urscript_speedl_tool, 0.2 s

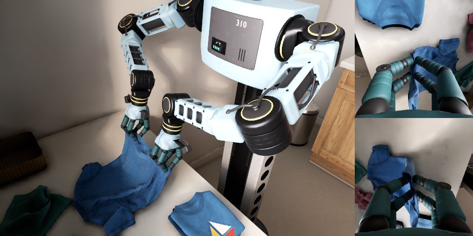R -145 617 789, -16 98 -12, 78 20 59, 0, tips 19 -11 130, 19 5 127, -19 6 128, -19 -7 129. L -26 617 633, -16 98 -13, -78 -20 -60, 0, tips 20 9 128, 19 -7 128, -19 -9 129, -19 7 128. Base. Camera 759, 1 56 83, 100 -3 0

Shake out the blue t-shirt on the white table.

speedl(in_tool([0.002, 0.086, 0.067, -0.10, -0.01, 0.00]), a=5) # right
rq_move(255) # right
set_thumb([0.000, 0.000, 0.000]) # right
set_index([0.000, 0.000, 0.000]) # right
set_middle([0.000, 0.000, 0.000]) # right
set_ring([0.000, 0.000, 0.000]) # right
speedl(in_tool([-0.001, -0.088, 0.066, 0.10, 0.00, 0.00]), a=5) # left
rq_move(255) # left
set_thumb([0.000, 0.000, 0.000]) # left
set_index([0.000, 0.000, 0.000]) # left
set_middle([0.000, 0.000, 0.000]) # left
set_ring([0.000, 0.000, 0.000]) # left
set_base([0.000, 0.000, 0.00])
